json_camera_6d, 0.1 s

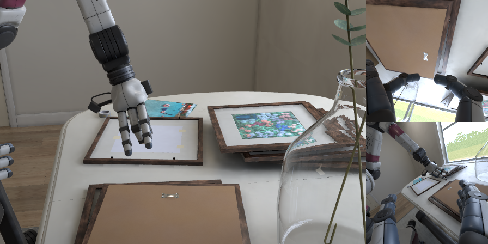R -338 32 709, 52 -26 82, 82 42 -39, 126, tips 0 -75 145, 23 74 147, 0 74 147, -23 74 147. L -81 44 1013, 35 92 16, 7 -19 98, 25, tips 0 22 129, 23 -103 129, 0 -21 131, -23 -103 129. Camera 1333, -1 -93 -38
{"right": {"position": [-0.338, 0.032, 0.709], "rotation": [0.238, -0.872, -0.429, 0.822, 0.416, -0.389], "gripper": 0.126, "thumb": [0.000, -0.075, 0.145], "index": [0.023, 0.074, 0.147], "middle": [0.000, 0.074, 0.147], "ring": [-0.023, 0.074, 0.147]}, "left": {"position": [-0.081, 0.044, 1.013], "rotation": [-0.934, 0.335, 0.129, 0.066, -0.191, 0.979], "gripper": 0.025, "thumb": [0.000, 0.022, 0.129], "index": [0.023, -0.103, 0.129], "middle": [0.000, -0.021, 0.131], "ring": [-0.023, -0.103, 0.129]}}

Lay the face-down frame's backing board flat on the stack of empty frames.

{"right": {"position": [-0.338, 0.032, 0.709], "rotation": [0.238, -0.872, -0.429, 0.821, 0.416, -0.390], "gripper": 0.126, "thumb": [0.000, -0.075, 0.145], "index": [0.023, 0.074, 0.147], "middle": [0.000, 0.074, 0.147], "ring": [-0.023, 0.074, 0.147]}, "left": {"position": [-0.108, 0.021, 1.023], "rotation": [-0.893, 0.427, 0.140, 0.088, -0.138, 0.986], "gripper": 0.026, "thumb": [0.000, 0.023, 0.129], "index": [0.023, -0.102, 0.130], "middle": [0.000, -0.021, 0.131], "ring": [-0.023, -0.103, 0.129]}}
